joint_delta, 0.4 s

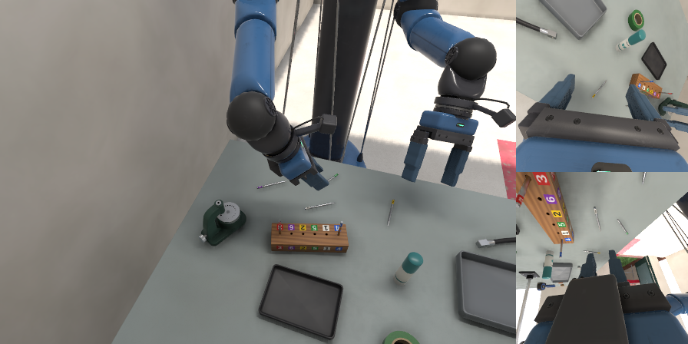R joints -23 43 42 33 -93 77, 546 114 115, -33 45 -83, -81 -59 1, 26. L joints 22 -14 119 12 -69 -163, 462 320 115, 61 3 -79, 51 -77 37, 94. Torso joints 744. Camera 946 198 610, -56 -31 -76, -42 91 -6

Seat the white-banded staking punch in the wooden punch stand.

R500498513500491506500 L500515564495422517500 T458
